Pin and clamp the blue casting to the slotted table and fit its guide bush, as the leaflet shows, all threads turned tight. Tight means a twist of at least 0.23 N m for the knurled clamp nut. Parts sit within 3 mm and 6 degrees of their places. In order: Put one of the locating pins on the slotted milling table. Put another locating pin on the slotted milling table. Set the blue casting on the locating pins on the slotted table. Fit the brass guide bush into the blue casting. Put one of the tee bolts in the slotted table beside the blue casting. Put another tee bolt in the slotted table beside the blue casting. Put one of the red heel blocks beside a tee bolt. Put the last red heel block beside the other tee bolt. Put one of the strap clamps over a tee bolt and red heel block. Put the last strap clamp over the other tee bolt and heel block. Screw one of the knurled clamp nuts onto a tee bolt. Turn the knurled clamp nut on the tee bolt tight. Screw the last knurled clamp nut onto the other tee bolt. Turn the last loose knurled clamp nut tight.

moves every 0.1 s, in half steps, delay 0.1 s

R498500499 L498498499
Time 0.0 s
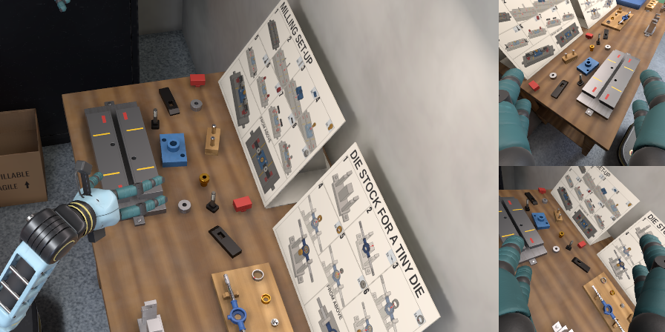C550 R474794483547540578586461468112t519434631i519566631m481566631r481434631e409837431 L434805635569544443437499423112t519566631i519434631m481434631r481566631e347830633

B503496501
B509486505
B518473510
B526462514
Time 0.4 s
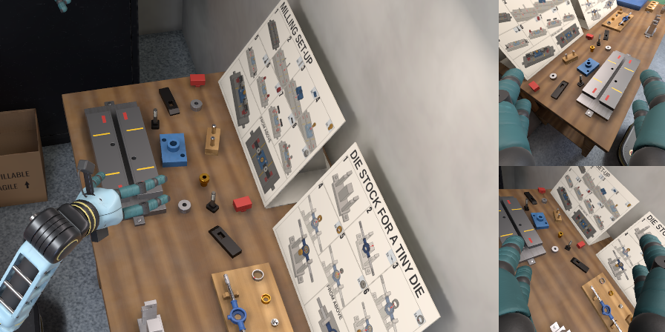C550 R477794483547540579586460469112t519434631i519566631m481566631r481434631e411837429 L435805634570544443437499422112t519566631i519434631m481434631r481566631e349829631

B531456516
B531454517
B528459516
B522468512
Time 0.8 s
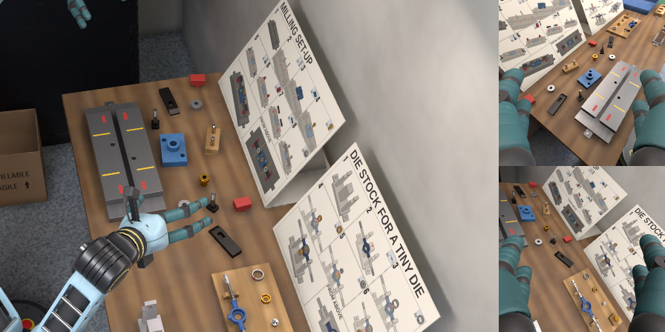C550 R497795472543540581588461473112t519434631i519566631m481566631r481434631e431837418 L448805621572545447441499419112t519566631i519434631m481434631r481566631e359829617

L488500505 B514480507
R489494507
hold
hold
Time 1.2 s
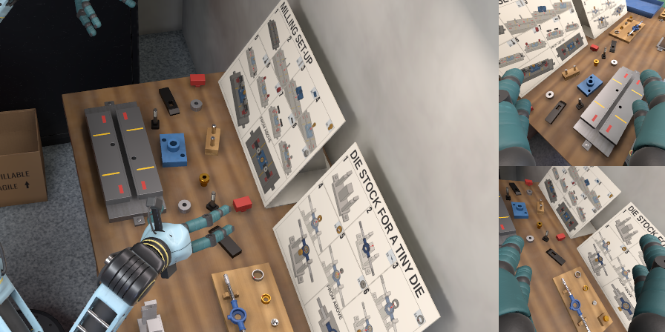C550 R503795469541540582589461475112t519434631i519566631m481566631r481434631e442837412 L452805617573544448443499418112t519566631i519434631m481434631r481566631e365830609

hold
hold
hold
hold
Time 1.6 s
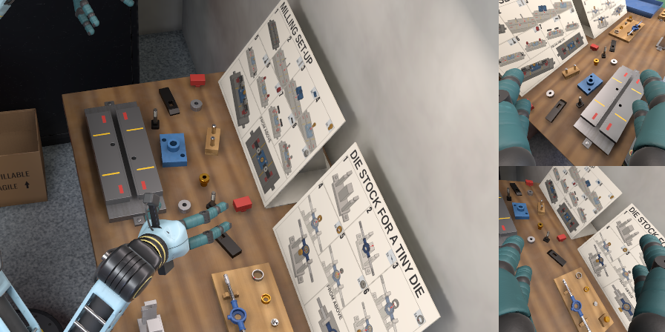C550 R503794470541540582588461475112t519434631i519566631m481566631r481434631e441837412 L451805618573544448443499418112t519566631i519434631m481434631r481566631e365830609

hold
hold
hold
hold
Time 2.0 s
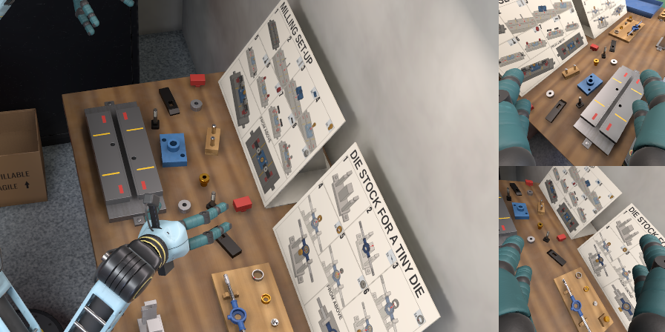C550 R503794470541540582588461475112t519434631i519566631m481566631r481434631e441837412 L451805618573544448443499418112t519566631i519434631m481434631r481566631e365830609

L510506492500498504500t500497500i500504500m500504500r500496500
L521514487500494507500t500488500i500512500m500512500r500488500
L534524481499490513500t500488500i500512500m500512500r500488500
L545532475499486518500t500489500i500511500m500511500r500489500
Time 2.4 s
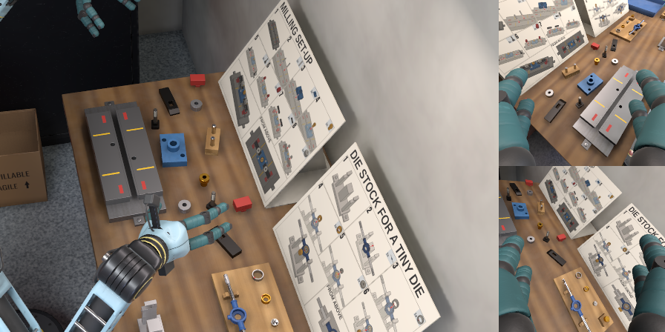C550 R503794469541540582588461475112t519434631i519566631m481566631r481434631e441837412 L453807616573546449444497417103t519559631i519440631m481440631r481560631e365829609

L552538470497482524500t500489500i500511500m500511500r500489500
L561544466499476530500t500489500i500511500m500511500r500489500
L565546464499470534500t500489500i500511500m500511500r500489500
L568546463499464537500t500489500i500511500m500511500r500489500
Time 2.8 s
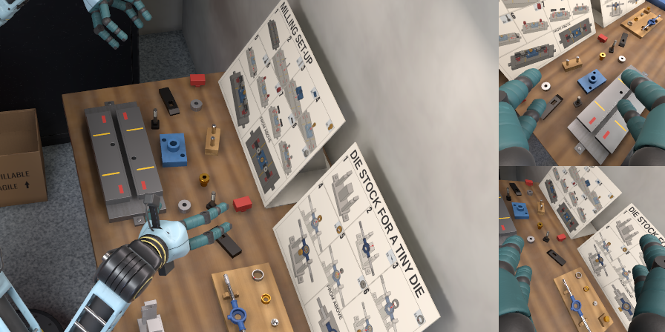C550 R503794469541540582588461475112t519434631i519566631m481566631r481434631e441837412 L463814612570557457455488412076t519545631i519453631m481453631r481547631e366827611

L568546463498460538500t500489500i500511500m500511500r500489500
L569548462501456538500t500488500i500511500m500511500r500489500e554468522
L569548462502452536500t500488500i500512500m500512500r500488500
L569548462503448534500t500488500i500512500m500512500r500488500
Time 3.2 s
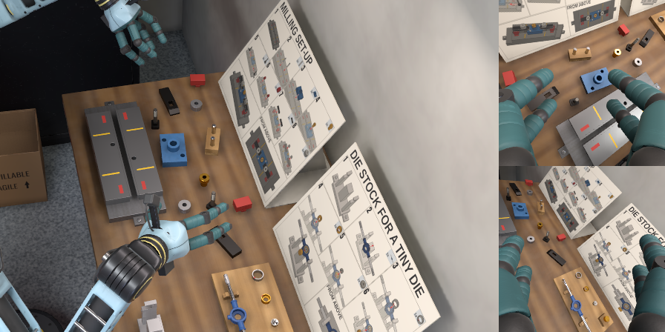C550 R503794469541540582588461475112t519434631i519566631m481566631r481434631e441837412 L475823606563572472480480404051t519532631i519465631m481465631r481535631e372821616

L569548462504444533500t500494500i500512500m500512500r500488500
L571548463505444531500t500495500i500506500m500506500r500494500
L571548463508444526500t500499499
L571548463510444522500t500492498i500509497m500509497r500491497
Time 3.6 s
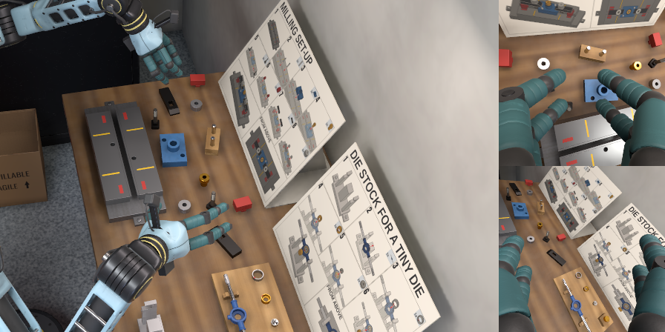C550 R503794469541540582588461475112t519434631i519566631m481566631r481434631e441837412 L487832600553585492515482403030t519523631i519476632m481476632r481524632e388820615

L568550463512446519500t500499499i500502499m500502499r500498499
L568550463511448516500t500495499i500509498m500509498r500491498
L567552465513450513500t500502501i500498501m500498501r500502501e590496442
L565554469513454510500i500498501m500498501r500502501e583482449
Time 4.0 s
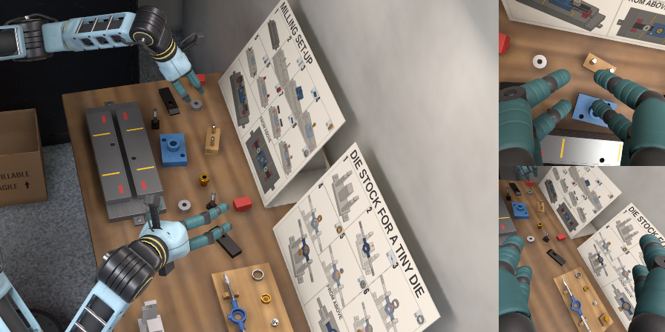C550 R503794469541540582588461475112t519434631i519566631m481566631r481434631e441837412 L499842595541590512546491411021t519519630i519482630m481482630r481518630e405821606

L558554476513462505500e568476459
L549550484510470503500e554474467
L536544493509480501500t500501500e540478475
L529538498504486500500e529486478
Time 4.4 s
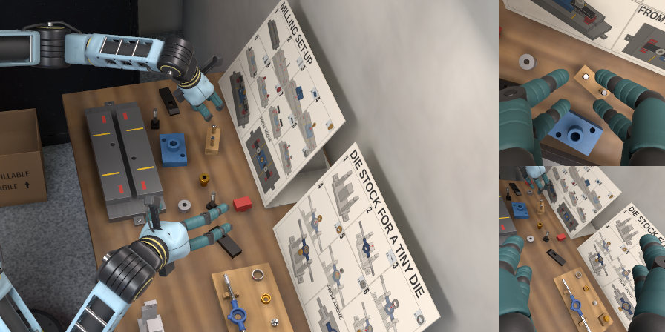C550 R503794469541540582588461475112t519434631i519566631m481566631r481434631e442837412 L509851591533591526564499423025t519520631i519479631m481479631r481521631e417818599

L519534504503492499500
L511528504
L504516505
L501508503
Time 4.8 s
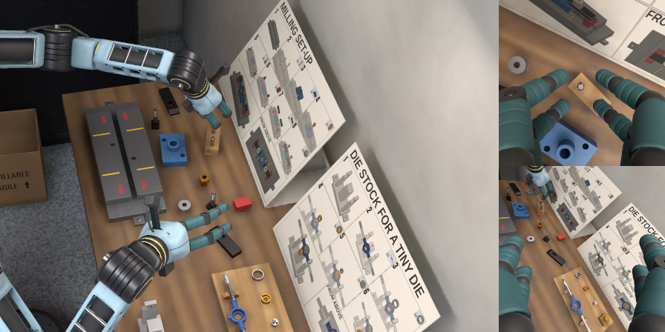C550 R503794469541540582588461475112t519434631i519566631m481566631r481434631e442837412 L512857592531590529568500426026t519521631i519479631m481479631r481521631e421816596

hold
L497500501
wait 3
L497498501
hold
L496496500
hold
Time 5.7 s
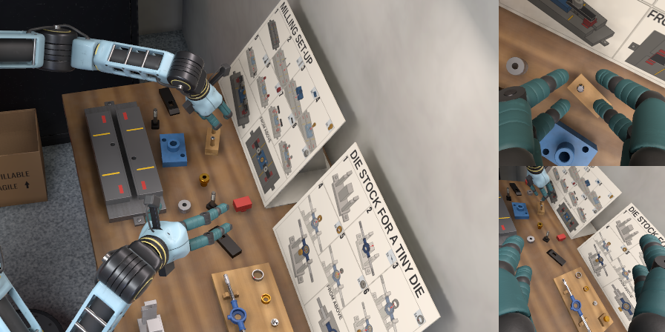C550 R503794469541540582588461475112t519434631i519566631m481566631r481434631e442837412 L512857592532590529568500426026t519521631i519479631m481479631r481521631e421817595

hold
L497500501
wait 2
L505520507
L513540517
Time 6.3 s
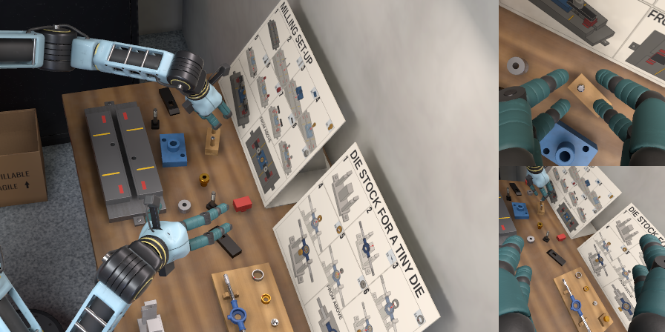C550 R503794469541540582588461475112t519434631i519566631m481566631r481434631e442837412 L512857592532590529568500426026t519521631i519479631m481479631r481521631e421817596

L516550521
L514544520
L507528511
hold
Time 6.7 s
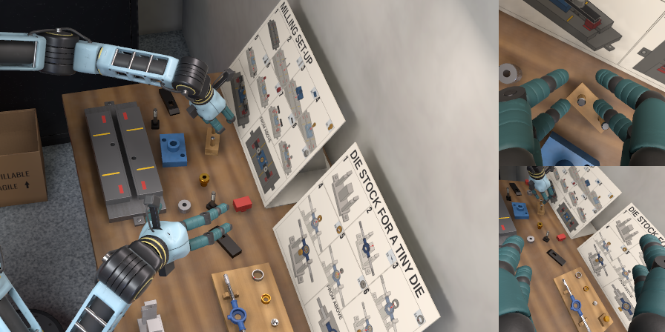C550 R503794469541540582588461475112t519434631i519566631m481566631r481434631e442837412 L515865595531590529568500426026t519521631i519479631m481479631r481521631e422817593

L499502502
hold
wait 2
Lm500512498r500488498
Lm500517494r500483494
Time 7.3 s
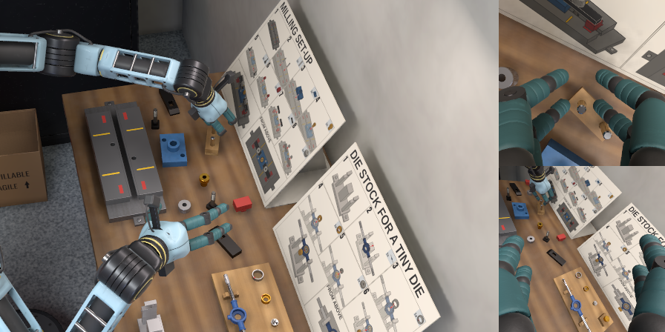C550 R503794469541540582588461475112t519434631i519566631m481566631r481434631e442837412 L516866595532590529568500426026t519521631i519479631m481479631r481521631e422818593

Lm500517494r500483494
Lm500516493r500484493
Lm500516492r500484492
hold
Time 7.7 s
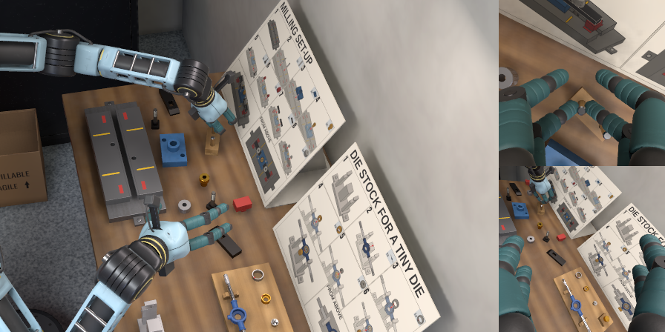C550 R503794469541540582588461475112t519434631i519566631m481566631r481434631e442837412 L516866595532590529568500426026t519521631i519479631m481489628r481511628e422818593

hold
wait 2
L497476501
L494452499
L478430494500498500500
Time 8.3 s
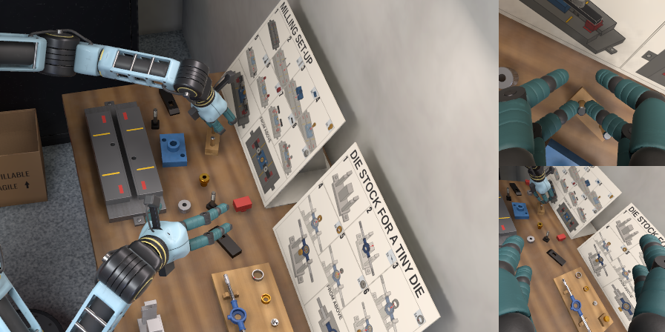C550 R503794469541540582588461475112t519434631i519566631m481566631r481434631e442837412 L516866595532590529568500426026t519521631i519479631m481490628r481510628e422817593

L457426486500496500500
L427436478500494500500
L403452468500492500500e451502548
L387470464499490502500e443496554
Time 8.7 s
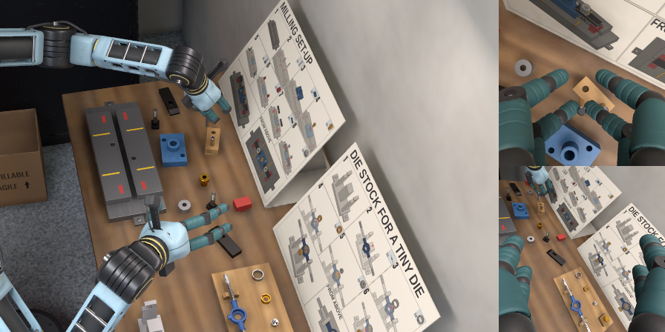C550 R503794469541540582588461475112t519434631i519566631m481566631r481434631e441837412 L508853593532590530569500428026t519521631i519479631m481490628r481510628e417816601

L381482462499488502500e442492552
L377492460500488504500e443484550
L377498460500488504500e447486543
L377500460500488504500e447480543
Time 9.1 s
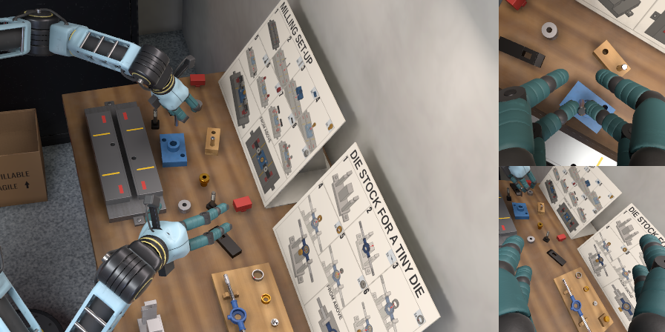C550 R503794469541540582588461475112t519434631i519566631m481566631r481434631e441837412 L491850587531590532573499431026t519521631i519479631m481490628r481510628e409815608

L377504460499488502500e450486533
L377506460499490502500e454480531
L379512461498490503500e457482526
L395520466498492503500e464490518
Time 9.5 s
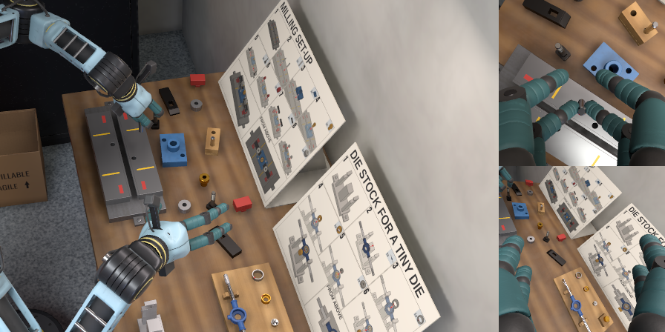C550 R503794469541540582588461475112t519434631i519566631m481566631r481434631e441837412 L470850581529589534577499436026t519521631i519479631m481490628r481510628e400812614

L416528474
L447534483
L473536491501498503500
L490526497
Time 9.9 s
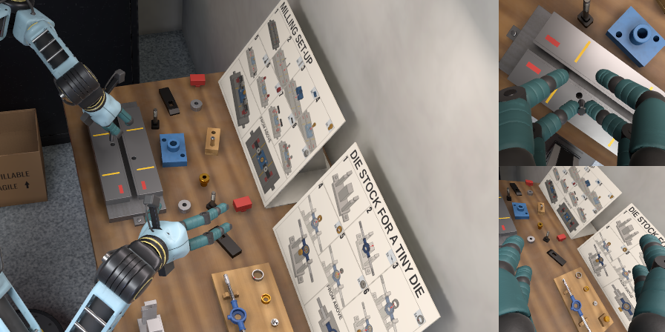C550 R503794469541540582588461475112t519434631i519566631m481566631r481434631e442837412 L455854576528590534579499439026t519521631i519479631m481490628r481510628e393811617

hold
hold
hold
L497500501
hold
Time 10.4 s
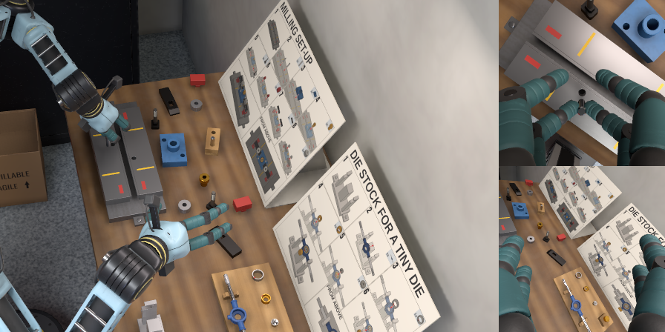C550 R503794469541540582588461475112t519434631i519566631m481566631r481434631e442837412 L454857576526590535579500439026t519521631i519479631m481490628r481510628e393812617

L499500502497500501500
L501502505
L504502509
L506502510497500501500
L507502511
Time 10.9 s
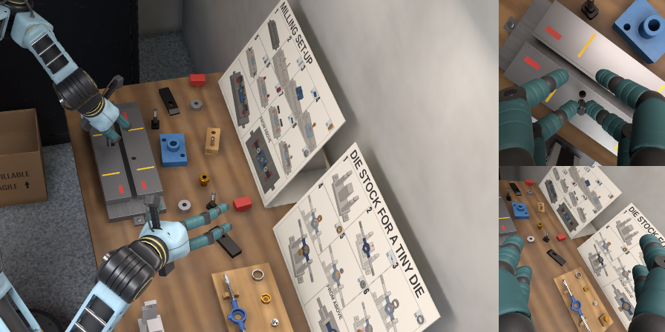C550 R503794469541540582588461475112t519434631i519566631m481566631r481434631e442837412 L455858576526590534579500439026t519521631i519479631m481490628r481510628e392812617

L507502511497500501500
L505506507
L502510504
L499512502
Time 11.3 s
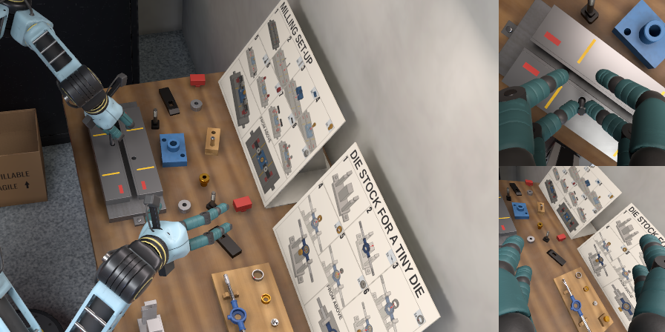C550 R503794469541540582588461475112t519434631i519566631m481566631r481434631e442837412 L456858578525591533579500439026t519521631i519479631m481490628r481510628e392811618

L498512499
L498514499
L498514499
L498514499
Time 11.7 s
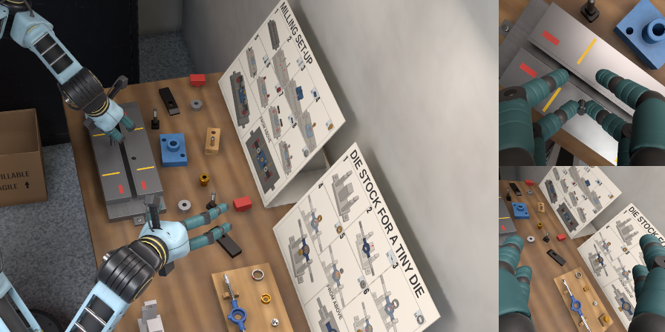C550 R503794469541540582588461475112t519434631i519566631m481566631r481434631e442837412 L456861578525591533579500439026t519521631i519479631m481490628r481510628e392812617

L497512501500500500500
L497514501
L497512501
hold
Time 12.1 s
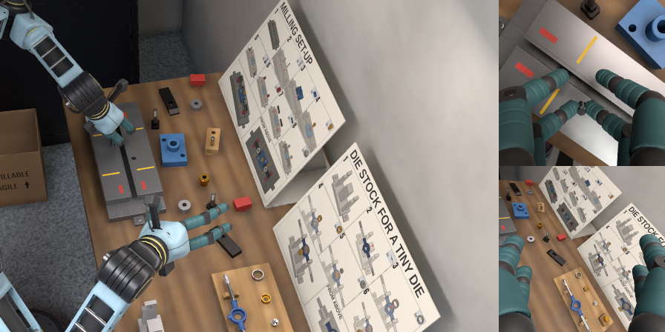C550 R503794469541540582588461475112t519434631i519566631m481566631r481434631e442837412 L456863578525591533579500439026t519521631i519479631m481490628r481510628e391813617

hold
hold
Lm500492499r500508499
Lm500493498r500507498
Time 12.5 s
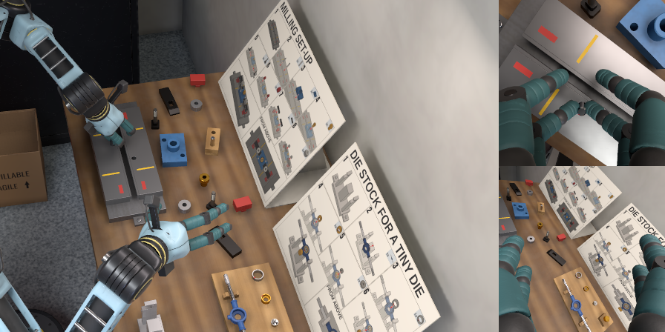C550 R503794469541540582588461475112t519434631i519566631m481566631r481434631e441837412 L456864578525591533580500439026t519521631i519479631m481490628r481510628e391813617

Lm500493498r500507498
Lm500490500r500510500
Lm500492503r500508503
Lm500495503r500505503
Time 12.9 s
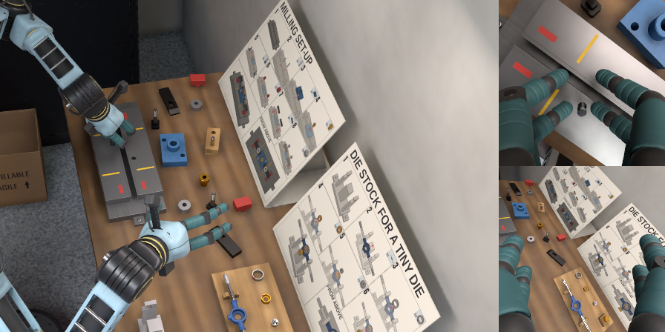C550 R503794469541540582588461475112t519434631i519566631m481566631r481434631e442837412 L456864578525591533579500439026t519521631i519479631m481481627r481519627e391813617

Lm500499503r500501503
Lm500500502r500500502
Lm500500502r500500502
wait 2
L498472499t500502500i500498500m500499500r500501500
L501446498
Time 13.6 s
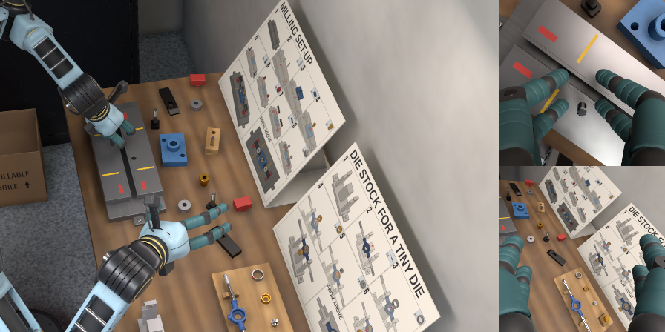C550 R503794469541540582588461475112t519434631i519566631m481566631r481434631e442837412 L456864578525591533579500439026t519521631i519479631m481477631r481523631e391813617

L518438501499506502500i500498500
L542446504499512502500
L572464508499524502500
L599476509499534502500
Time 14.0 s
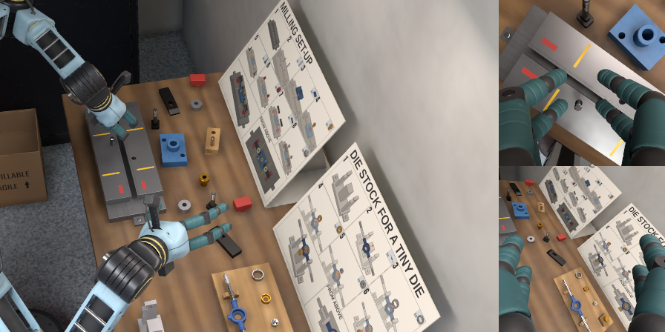C550 R503794469541540582588461475112t519434631i519566631m481566631r481434631e442837412 L459856579526591532578500437030t519523631i519477631m481476631r481524631e394811617

L614486511500546500500
L621490511498552499500
L621494511500556496500
L621498511501556494500
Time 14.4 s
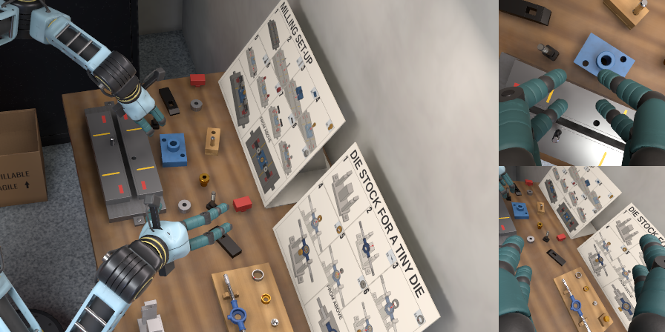C550 R503794469541540582588461475112t519434631i519566631m481566631r481434631e442837412 L477853580530592524561501421030t519523631i519477631m481476631r481524631e402809615

L620500513502552492500
L618502512502548492500
L605506511502538492500
L587512509502528492500
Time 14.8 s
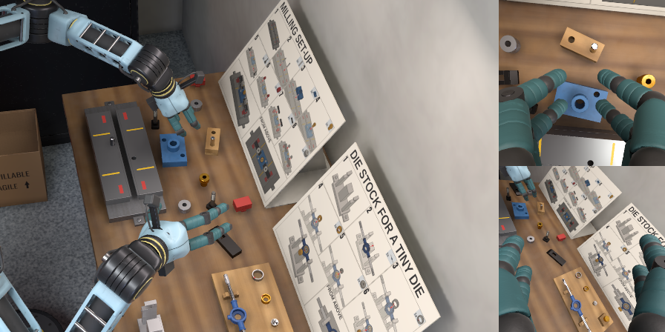C550 R503794469541540582588461475112t519434631i519566631m481566631r481434631e441837412 L499853581538591514534500406030t519523631i519477631m481476631r481524631e410808610

L560520508501516494500
L536526505
L516522505
hold
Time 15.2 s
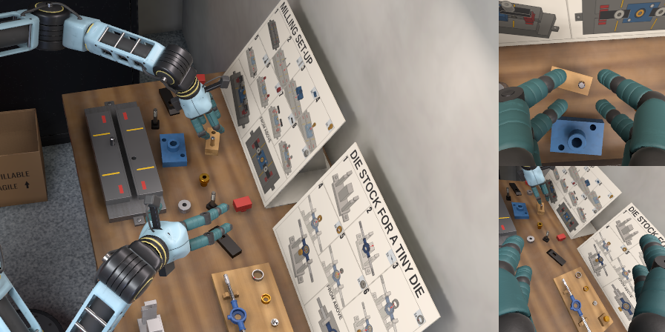C550 R503794469541540582588461475112t519434631i519566631m481566631r481434631e441837412 L511856582541591510522500402030t519523631i519477631m481476631r481524631e417809605

hold
hold
hold
L506520501t500497499i500504499m500504499r500496499
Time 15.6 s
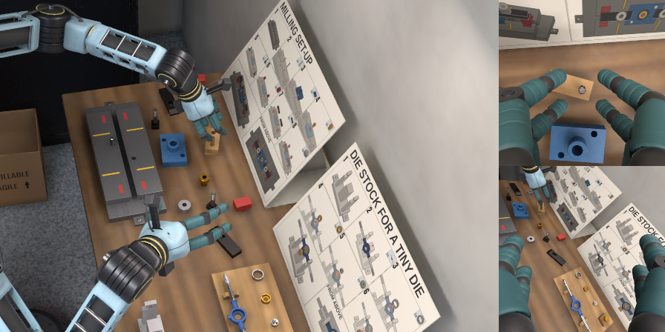C550 R503794469541540582588461475112t519434631i519566631m481566631r481434631e441837412 L512857583542590510522500402030t519523631i519477631m481476631r481524631e417809604

L517540503501500498500t500490497i500515495m500514496r500486496
L521550503t500496499i500506499m500506499r500494499
L518544506t500490497i500516495m500516495r500484495
L510526503t500504502i500493502m500494502r500506502
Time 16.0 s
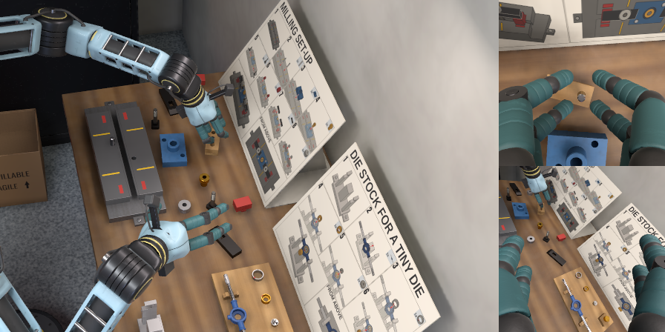C550 R503794469541540582588461475112t519434631i519566631m481566631r481434631e441837412 L514863583542590510522500402015t519517629i519486629m481484629r481515629e418811602

Lt500505502
Lm500490503r500511503
Lr500505502
Li500498501m500498501r500502501
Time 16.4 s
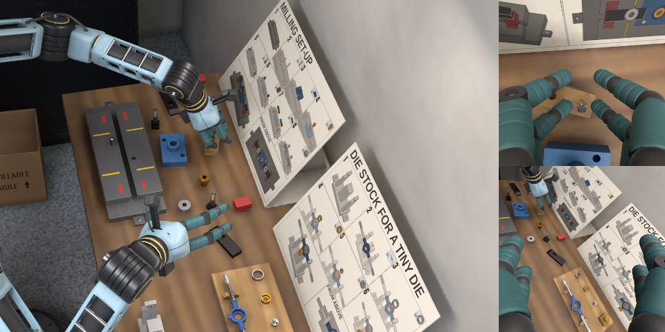C550 R503794469541540582588461475112t519434631i519566631m481566631r481434631e441837412 L516866584543590510522501402023t519520631i519481630m481481630r481519630e419812601

hold
hold
Lm500511499r500489499
Lm500517494r500483494
Lm500517494r500483494
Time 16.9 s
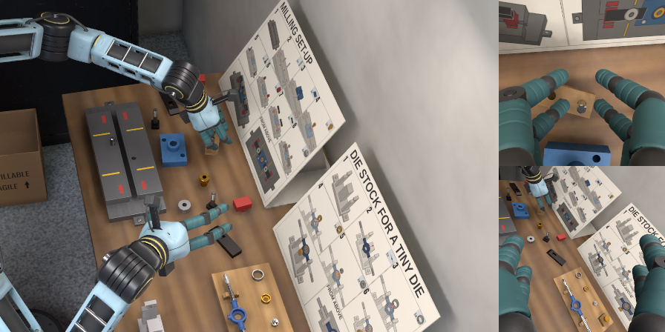C550 R503794469541540582588461475112t519434631i519566631m481566631r481434631e441837412 L516866584543590510522501402026t519521631i519479631m481480631r481520631e419812601

Lm500516493r500484493
Lm500516492r500484492
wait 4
L497476501
L496452500
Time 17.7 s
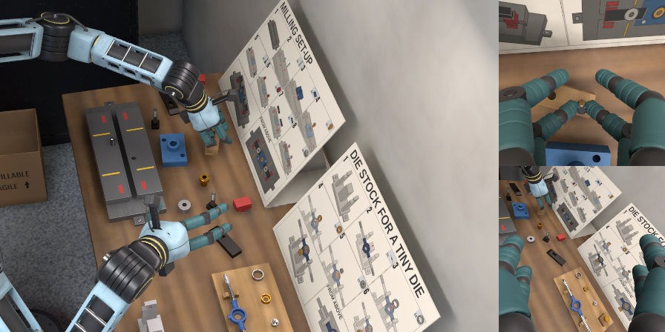C550 R503794469541540582588461475112t519434631i519566631m481566631r481434631e441837412 L516866584543590510522501402026t519521631i519479631m481490628r481510629e419812601

L484432495
L467426490
L437436481
L411450473
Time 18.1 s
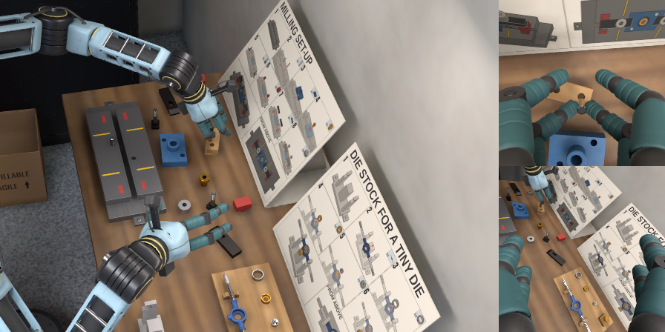C550 R503794469541540582588461475112t519434631i519566631m481566631r481434631e441837412 L514857583543590510522501402026t519521631i519479631m481490628r481510629e418809604

L392468467
L385482463499502502500
L383492462
L383498462
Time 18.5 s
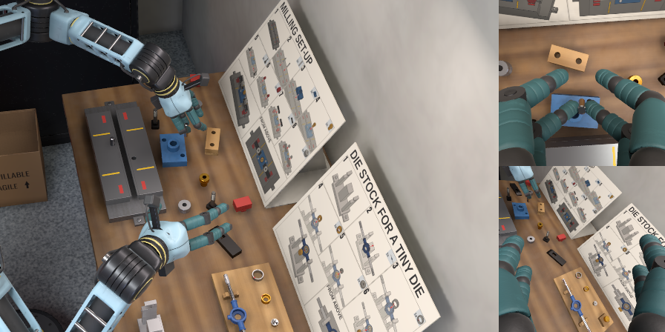C550 R503794469541540582588461475112t519434631i519566631m481566631r481434631e441837412 L498850578544589510522501402026t519521631i519479631m481490628r481510629e408808612

L385506463
L388510462
L404520467
L422528475
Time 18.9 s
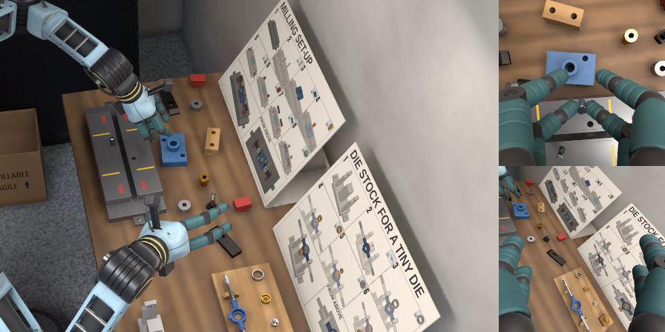C550 R503794469541540582588461475112t519434631i519566631m481566631r481434631e441837412 L479850571544589510521500402026t519521631i519479631m481490628r481510629e398807617

L451536485
L476536493
L492526498
hold
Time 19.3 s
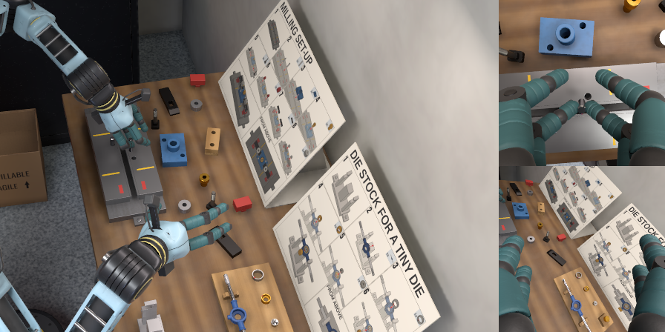C550 R503794469541540582588461475112t519434631i519566631m481566631r481434631e442837412 L469856568543590510521500402026t519521631i519479631m481490628r481510629e393809618

L497504498
hold
hold
hold
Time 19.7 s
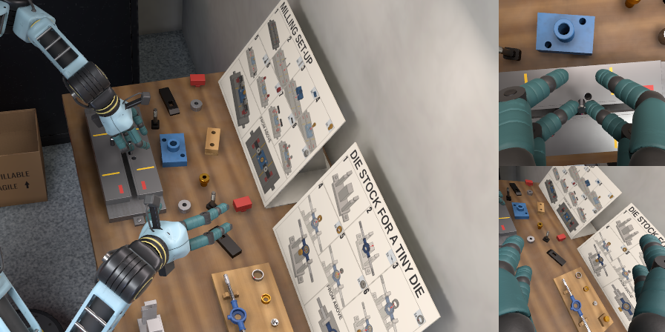C550 R503794469541540582588461475112t519434631i519566631m481566631r481434631e442837412 L469857568543590510521500402026t519521631i519479631m481490628r481510629e393809618

L501500498
L505500496
L507502492
L508502491499498502500
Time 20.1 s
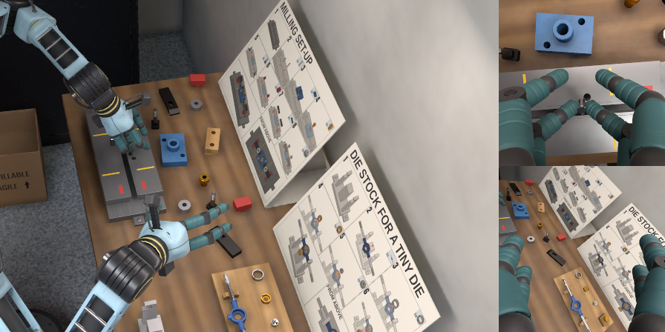C550 R503794469541540582588461475112t519434631i519566631m481566631r481434631e442837412 L469858568543590510521500402026t519521631i519479631m481490628r481510629e393810618

L508502491
L506504494
L502508497
L500512500
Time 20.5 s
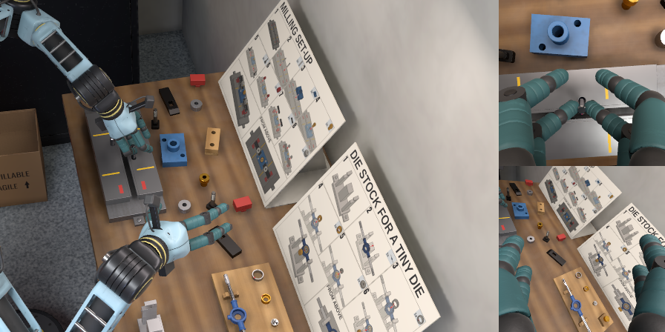C550 R503794469541540582588461475112t519434631i519566631m481566631r481434631e442837412 L471858566542590510522500402026t519521631i519479631m481490628r481510629e395811617

L498514499
L497514501
L498514499
L498514499
